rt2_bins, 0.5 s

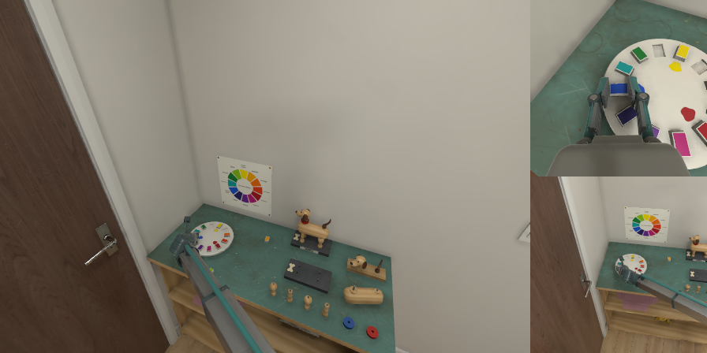R 684 880 41, 71 41 -57, 49 -87 0, 30. Base. Camera 38 206 894, 79 34 -51, 39 -92 0

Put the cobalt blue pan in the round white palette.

0 128 128 125 128 128 128 185 128 128 128
